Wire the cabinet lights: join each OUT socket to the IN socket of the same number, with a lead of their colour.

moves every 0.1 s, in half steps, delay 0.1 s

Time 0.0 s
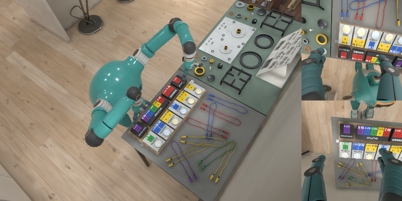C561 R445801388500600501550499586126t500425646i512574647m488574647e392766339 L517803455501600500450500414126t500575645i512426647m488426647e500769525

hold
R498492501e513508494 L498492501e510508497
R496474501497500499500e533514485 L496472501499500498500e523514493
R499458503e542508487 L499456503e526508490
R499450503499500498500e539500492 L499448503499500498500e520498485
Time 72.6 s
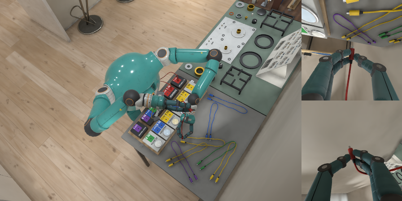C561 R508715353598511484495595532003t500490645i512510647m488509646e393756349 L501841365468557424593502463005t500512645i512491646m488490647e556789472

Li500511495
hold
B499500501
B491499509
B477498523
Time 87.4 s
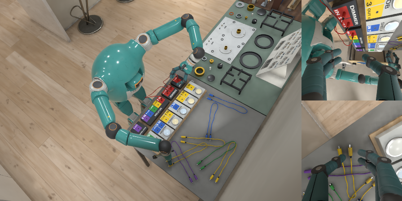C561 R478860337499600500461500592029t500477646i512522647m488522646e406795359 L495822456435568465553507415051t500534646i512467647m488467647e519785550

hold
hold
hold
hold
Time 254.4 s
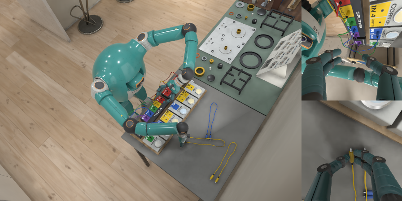C561 R503870367500600500519500598007t500488645i512512647m488512647e427809371 L472822423429565471552520417054t500536645i512465646m488465646e520772514

R500434500515530487500t500517492
R498422501528552476500i500487494
R497416499538564475500i500487495m500487495e442484457
R497416497543566478500e444486461
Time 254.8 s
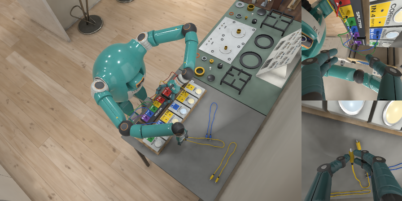C561 R503855367514598513544482588006t500488645i512511646m488512646e421806367 L472822423429565471552520417069t500544645i512458646m488457646e520772514

R497416499546564481500e448492468
R497416499550562484500e452496473
R500416500555558489500
R498418501558556492500
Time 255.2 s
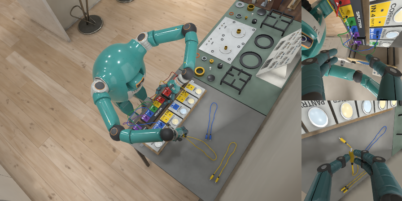C561 R503836367538586535573449545006t500488645i512511646m488512646e410804359 L472822423429565471552520417070t500544645i512457646m488457646e520772514

R499418498561552495500
R499418498566550498500
R500418500570546501500
R501418502570540503500e476504491
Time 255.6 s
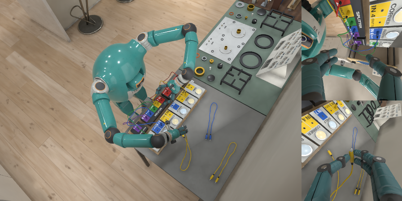C561 R503817368557563553579440487006t500488645i512511646m488512646e402805356 L472822423429565471552520417070t500544645i512457646m488457646e520772514

R501418502573534506500e481504493
R500418500576530507500e484510495
R503418501578524509500e491514499
R503416503576520509500e491512499
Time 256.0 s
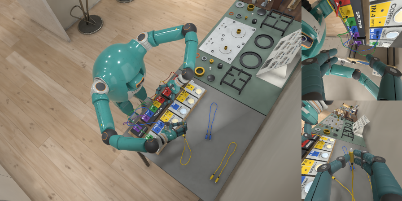C561 R503798368569533564572466440006t500488645i512511646m488512646e398806354 L472822423429565471552520417070t500544645i512457646m488457646e520772514

R503410503561518508500e491498499
R503402503544516505500e491482499
R502386506523520501500e491456497
R504384505508522499500e489440497 L504502499500498500500
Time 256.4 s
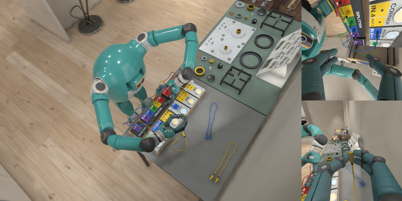C561 R504776368577510564564499423006t500488645i512511646m488512646e396805354 L472822423429565471552520417070t500544645i512457646m488457646e520772514

R504376507502524499500 L522506495497488499500
R506380506500524500500 L543512490496476495500
R507374508499524498500 L570518482493460492500e501490542
R509378510500524500500 L591526475488446489500e499490544
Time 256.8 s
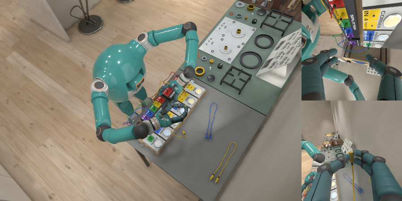C561 R506749370586509549550500413006t500488645i512511647m488512646e395790354 L479824421435566461562517424070t500544645i512457646m488457646e521772517

R512378511500524500500 L600530472486440490500e500494546
R514380512500524500500 L602530472483440493500e499494538
R517382514500524500500 L602530472482440495500e499496523
R516386512499522498500 L598528471482442495500
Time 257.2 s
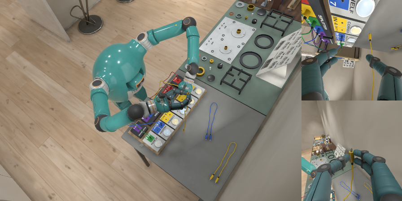C561 R509722372594509534534500406006t500488645i512511647m488512646e399771361 L501830414464563431590505457070t500544645i512457646m488457646e521771526

R510406512499518498500 L575520478482454497500
R509438508500514500500 L552516486487468498500
R505466503 L529508491493484498500
hold
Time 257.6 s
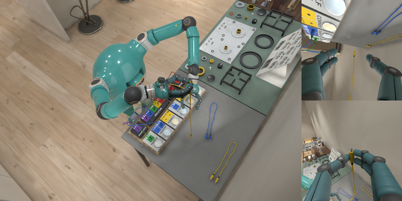C561 R511704374597509522522500403006t500488645i512511646m488512646e405756371 L517834410488554417599500486070t500544645i512457646m488457646e520770527

hold
hold
hold
hold
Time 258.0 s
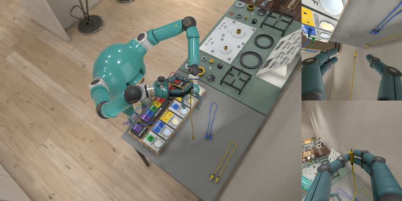C561 R511704374597509522522500402006t500488645i512511646m488512646e406755372 L517834410488554417599500486070t500544645i512457646m488457646e520770526

hold
hold
hold
hold
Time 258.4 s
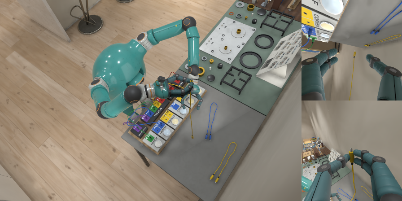C561 R511704374597509522522500403006t500488645i512511646m488512646e406755372 L517834410488554417599500486070t500544645i512457646m488457646e520770526

hold
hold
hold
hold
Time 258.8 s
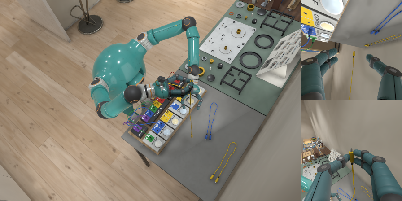C561 R511704374597509522522500403006t500488645i512511646m488512646e406755372 L517834410488554417599500486070t500544645i512457646m488457646e520770526

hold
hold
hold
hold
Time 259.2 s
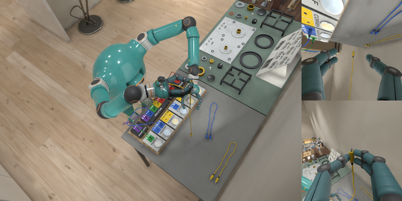C561 R511704374597509522522500403006t500488645i512511646m488512646e406755372 L517834410488554417599500486070t500544645i512457646m488457646e520770526

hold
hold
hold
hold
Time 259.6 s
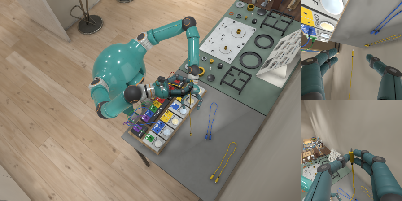C561 R511704374597509522522500403006t500488645i512511646m488512646e406755372 L517834410488554417599500486070t500544645i512457646m488457646e520770526

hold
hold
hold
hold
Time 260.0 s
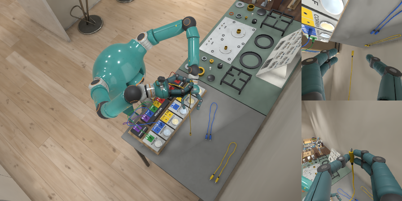C561 R511704374597509522522500403006t500488645i512511646m488512646e406755372 L517834410488554417599500486070t500544645i512457646m488457646e520770526

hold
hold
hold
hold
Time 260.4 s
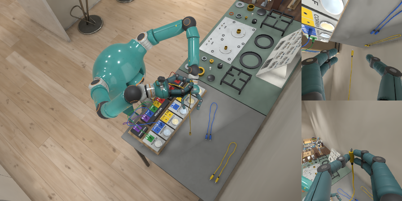C561 R511704374597509522522500403006t500488645i512511646m488512646e406755372 L517834410488554417599500486070t500544645i512457646m488457646e520770526

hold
L498504482t500494500i500506500m500506500
L496510461499498498500t500488500i500512500m500512500
L493514437499498496500t500488500i500512500m500512500
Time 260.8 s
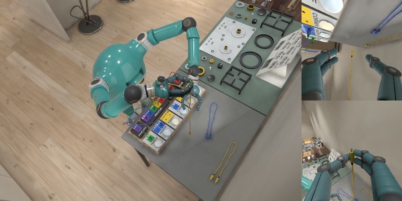C561 R511704374597509522522500403006t500488645i512511646m488512646e406755372 L517835407489554417599500486064t500541645i512460646m488460646e520770525

L492516421498500494500t500489500i500512500m500512500
L491518413498500494500t500496500i500503500m500503500
L492518416498498494500t500498500i500502500m500502500
L491514433498498494500t500496500i500502500m500503500
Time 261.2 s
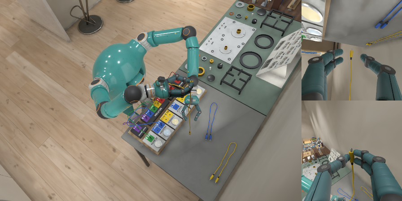C561 R511704374597509522522500402006t500488645i512511646m488512646e406755372 L515838390491553416599496487042t500530645i512471646m488471646e519772508

L494510454t500490498i500508499m500508499
L498504475t500498500i500501500m500501500
Li500500501m500500501
Lm500498501
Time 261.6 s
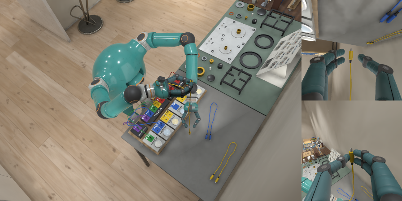C561 R511704374597509522522500402006t500488645i512511646m488512646e406755372 L514840381492553416599494487032t500524645i512475646m488475646e517774497

hold
hold
hold
hold
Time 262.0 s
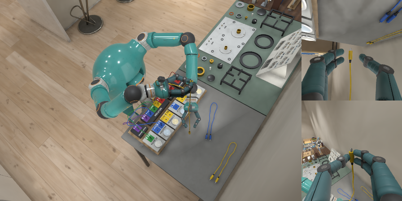C561 R511704374597509522522500403006t500488645i512511646m488512646e406755372 L514840381492553416599494487036t500526645i512473647m488474647e517774497

L495498483502500499500t500496500i500506499m500506499
L490498463
L490500455503500501500t500499500i500501500m500501500
L494500460t500496499i500504499m500504499
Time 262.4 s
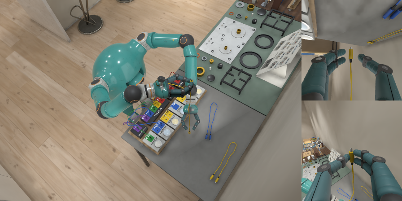C561 R511704374597509522522500403006t500488645i512511646m488512646e406755372 L513840376492554416599494487028t500523645i512478646m488478646e515774493

Rt500516493i500486494 L497500476t500498500i500502500m500501500
L499500492t500494499i500504499m500504499
Lt500501500i500499500m500499500
Lt500501501i500499501m500500501
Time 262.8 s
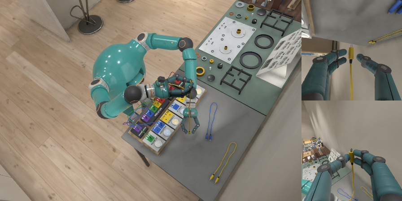C561 R511704374597509522522500403006t500488645i512511646m488512646e406755372 L512840371492554416599495487022t500520645i512480646m488480646e513775488

Lt500502501i500499501
hold
hold
hold
L499500504502500499500t500495500i500505500m500506500
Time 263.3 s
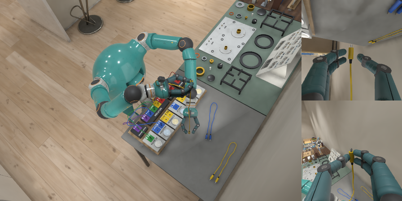C561 R511704374597509522522500403006t500488645i512511646m488512646e406755372 L512840372492554416599495487025t500522646i512479647m488480647e513775488

L498500507
Lt500495500i500506500m500506500
Lt500495500i500506500m500506500
Lt500495500i500506500m500506500
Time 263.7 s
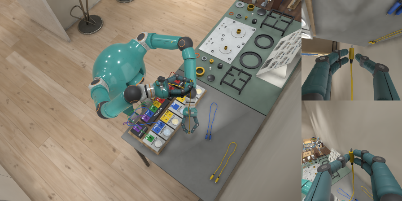C561 R511704374597509522522500403006t500488645i512511646m488512646e406755372 L512840372492555417599494487014t500516646i512485647m488486647e513774488

Lt500495500i500506500m500506500
Lt500499500i500506500m500502500
Lt500496498i500503498m500504498
Lt500490496i500506497m500509496
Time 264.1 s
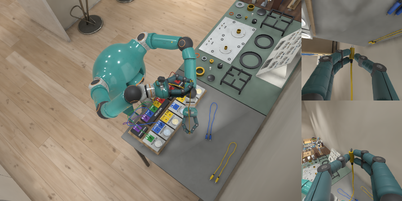C561 R511704374597509522522500403006t500488645i512511646m488512646e406755372 L512840372492555417599494487007t500514646i512490647m488489648e513774488

Lt500483492i500510495m500513494
Lt500482491i500511495m500514493
Lt500484492m500515493
hold
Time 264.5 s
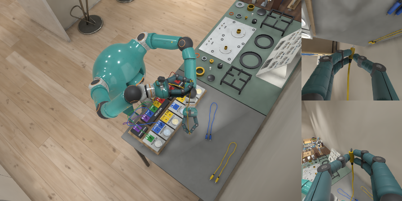C561 R511704374597509522522500403006t500488645i512511646m488512646e406755372 L512840372492555417599494487003t500511645i512492646m488490647e513774488

hold
hold
hold
hold
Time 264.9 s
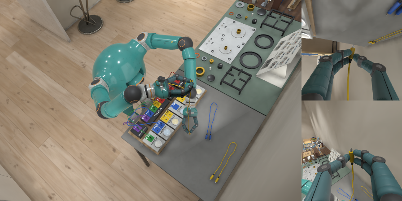C561 R511704374597509522522500403006t500488645i512511646m488512646e406755372 L512840372492555417599494487003t500511645i512492646m488490647e513774488

R495520497487498498500 L504482507498504494500
R490546495468496498500 L511460513496508489500
R482578491446492496500e456544455 L518430524491512480500
R477604488429486495500 L522406531489514472500
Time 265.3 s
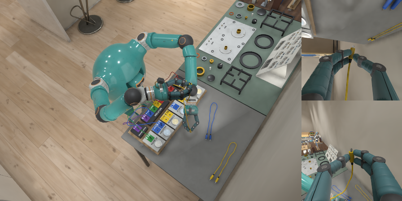C561 R510711373597511522524483404006t500488645i512511646m488511646e403758369 L514834374492554416598488483003t500511645i512492646m488490647e513773491

R476620491421482496500 L524392534488516468500
R477624493416480493500 L525386534487516466500
R480626496414478494500 L525384534487516464500
R484624501414476494500e458556473 L522384531487516464500
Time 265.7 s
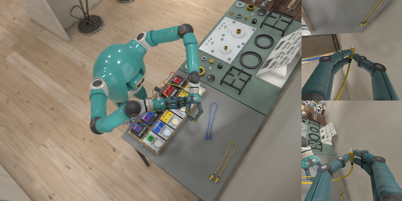C561 R504737371595520525532431435006t500488645i512511646m488511646e393772358 L519810382495547412589462475003t500511645i512492646m488490647e514763504

R490622507413472492500e464550480 L521384527487514464500
R493622511415470491500 L519384526488512462500
R496622514417468491500 L515378520488512462500
R500622519417466491500 L514382517488512464500
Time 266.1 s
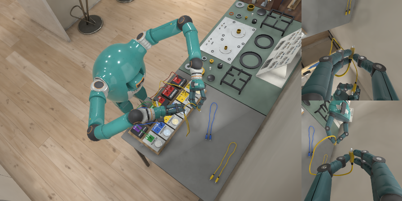C561 R502764373591530527532405497006t500488645i512511646m488511646e385784353 L524784388498540408572436471003t500511645i512492646m488490647e514757515

R503620524417464491500 L513382515488512462500
R507618529419462490500e501540496 L510380512488512462500
R511618534421460489500e506538498 L507378508488510462500
R514618538423458489500e513540500 L504380505488508462500
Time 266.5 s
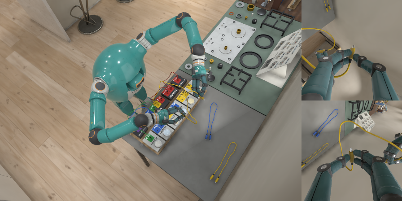C561 R503791378587540530516421559006t500488645i512511646m488511646e383795351 L526757391500532405548417472003t500511645i512492646m488490647e512754519

R520618542425456488500e521542502 L501378502488506462500
R523616545427456488500 L500380500490506461500
R521610546429456487500 L497382497490506461500
R520600544436458489500 L495388497489504466500t500485493i500510496m500516493
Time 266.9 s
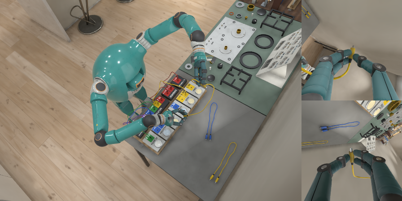C561 R507817388581549532484465593006t500488645i512511646m488511646e387805352 L527730391503524403519405477003t500511645i512492646m488490647e508750515

R517578534451466490500 L497416497492504473500
R511552522467476494500 L499444496494502481500
R506528511482488497500 L499472498497500490500
hold
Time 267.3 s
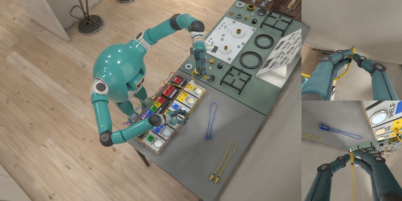C561 R510833395577555533462499592006t500488645i512511646m488511646e393812353 L526714390504518402501402482003t500511645i512492646m488490647e503746507

L500500500
hold
hold
hold
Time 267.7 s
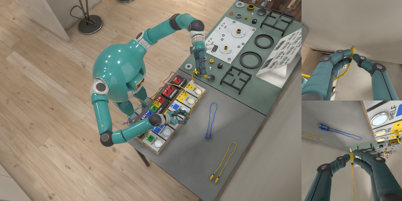C561 R510833395577555532462500592006t500488645i512511646m488511646e393812354 L526713391505518402501402482003t500511645i512492646m488490647e503746506

Rt500512495i500490496m500490496
R500498500t500504499i500496499m500497499
Rt500499500i500501500m500501500
Rt500498500i500502500m500502500
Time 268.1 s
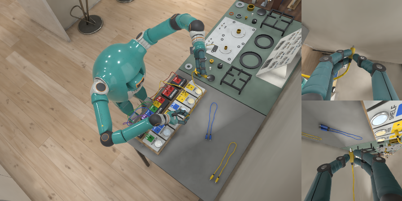C561 R510833395577555532462500592008t500487646i512512647m488512647e394812354 L526713390505518402501402482003t500511645i512492646m488490647e503746507

Rt500497500i500503500m500503500
Rt500496500i500504500m500504500
Rt500489500i500512500m500512500
Rt500489500i500511500
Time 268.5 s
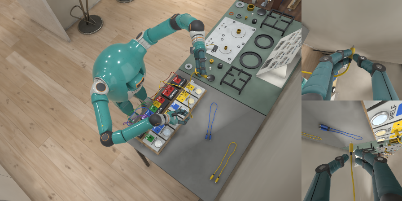C561 R510833395577555532462499592016t500483646i512516647m488516647e394812354 L526713390505518402501402482003t500511645i512492646m488490647e503746507

hold
hold
hold
Rm500501500
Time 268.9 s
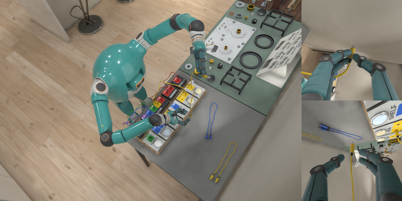C561 R510833395577555532462499592035t500473646i512525647m488525647e394812354 L526713390505518402501402482003t500511645i512492646m488490647e503746507

hold
hold
R498502501 Li500509496m500517492
R491512497
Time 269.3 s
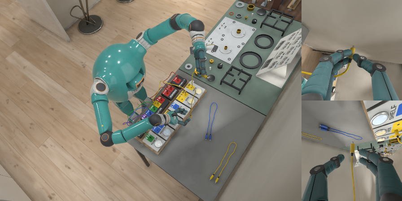C561 R510833395577555532462499592036t500473646i512526647m488526647e394812354 L526713391505518402501402482003t500511645i512492646m488490647e503746507

R481524492
R476530491
R479526492
R486516496
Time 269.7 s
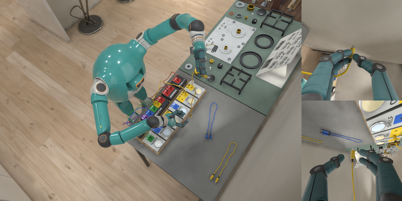C561 R506838393577555532462500592036t500473646i512526647m488526647e390814353 L526713390505518402501402482003t500511645i512492646m488490647e503746507

hold
hold
hold
hold
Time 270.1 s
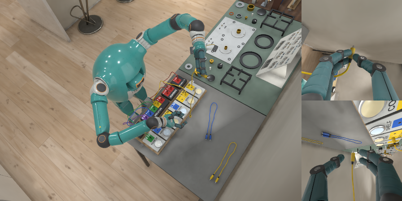C561 R505839393577555532462500592036t500473646i512526647m488526647e388814353 L526713391505518402501402482003t500511645i512492646m488490647e503746507

hold
hold
hold
hold
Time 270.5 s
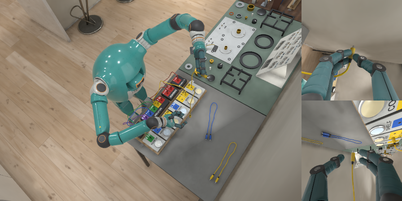C561 R505839393577555532462500592036t500473646i512526647m488526647e388814353 L526713390505518402501402482003t500511645i512492646m488490647e503746507

hold
hold
R521498506512500498500t500506500i500495500m500495500
R540496514522500497500e532516509
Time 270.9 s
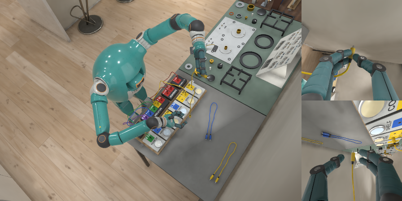C561 R505839393577554533462499592036t500473646i512525647m488526647e388814353 L526713390505518402501402482003t500511645i512492646m488490647e503746507

R548498518518500498500t500502500i500498500m500499500
R545496517510500497500t500506498i500495499m500495499
R529496512t500501500i500499500m500498500
hold
